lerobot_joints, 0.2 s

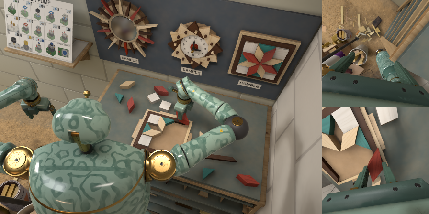R joints 117 67 -109 112 -117 102 -49, 453 -343 125, 1 -1 -100, 88 -48 1, 38. L joints 113 74 -97 123 133 -113 86, 402 336 155, 1 0 -100, 0 -100 0, 110. Torso joints 286. Base. Camera -289 -239 1136, 61 1 -79, 2 -100 1
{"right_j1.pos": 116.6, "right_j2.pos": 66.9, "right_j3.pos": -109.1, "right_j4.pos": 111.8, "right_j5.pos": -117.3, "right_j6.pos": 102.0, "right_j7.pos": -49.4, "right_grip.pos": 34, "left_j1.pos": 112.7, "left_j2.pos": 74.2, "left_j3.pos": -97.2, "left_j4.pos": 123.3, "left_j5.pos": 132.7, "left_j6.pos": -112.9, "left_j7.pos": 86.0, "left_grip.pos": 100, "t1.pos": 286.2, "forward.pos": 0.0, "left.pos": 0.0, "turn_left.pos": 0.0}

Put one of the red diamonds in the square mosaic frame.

{"right_j1.pos": 114.6, "right_j2.pos": 62.2, "right_j3.pos": -106.7, "right_j4.pos": 117.3, "right_j5.pos": -116.4, "right_j6.pos": 100.9, "right_j7.pos": -43.2, "right_grip.pos": 0, "left_j1.pos": 112.7, "left_j2.pos": 74.3, "left_j3.pos": -97.2, "left_j4.pos": 123.3, "left_j5.pos": 132.7, "left_j6.pos": -112.8, "left_j7.pos": 86.0, "left_grip.pos": 100, "t1.pos": 286.2, "forward.pos": 0.0, "left.pos": 0.1, "turn_left.pos": 0.0}
